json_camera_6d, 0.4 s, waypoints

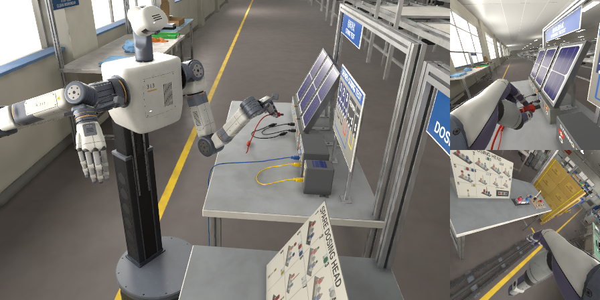R -363 54 1083, 0 89 45, 40 42 -82, 96, tips 15 -12 123, 21 106 124, 4 106 125, -13 107 122, -28 104 102. L 230 -166 1665, 60 48 65, 4 79 -62, 3, tips 15 -34 124, 16 -59 125, 7 -45 63, -10 -42 56, -22 -42 51. Base. Camera 863, 0 -89 -45
{"right": {"position": [-0.363, 0.054, 1.083], "rotation": [0.915, -0.182, 0.360, 0.403, 0.416, -0.815], "gripper": 0.096, "thumb": [0.015, -0.012, 0.123], "index": [0.021, 0.106, 0.124], "middle": [0.004, 0.106, 0.125], "ring": [-0.013, 0.107, 0.122], "little": [-0.028, 0.104, 0.102]}, "left": {"position": [0.230, -0.166, 1.665], "rotation": [0.802, -0.394, -0.449, 0.041, 0.786, -0.617], "gripper": 0.003, "thumb": [0.015, -0.034, 0.124], "index": [0.016, -0.059, 0.125], "middle": [0.007, -0.045, 0.063], "ring": [-0.010, -0.042, 0.056], "little": [-0.022, -0.042, 0.051]}, "base": [0.000, 0.000, 0.000]}

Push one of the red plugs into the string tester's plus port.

{"right": {"position": [-0.363, 0.053, 1.084], "rotation": [0.915, -0.182, 0.359, 0.403, 0.416, -0.815], "gripper": 0.096, "thumb": [0.015, -0.012, 0.123], "index": [0.021, 0.106, 0.124], "middle": [0.004, 0.106, 0.125], "ring": [-0.013, 0.107, 0.122], "little": [-0.028, 0.104, 0.102]}, "left": {"position": [0.266, -0.039, 1.770], "rotation": [0.787, -0.520, -0.332, -0.054, 0.479, -0.876], "gripper": 0.000, "thumb": [0.019, -0.064, 0.111], "index": [0.022, -0.030, 0.110], "middle": [0.007, -0.045, 0.063], "ring": [-0.010, -0.043, 0.056], "little": [-0.021, -0.041, 0.051]}, "base": [0.000, 0.000, 0.000]}
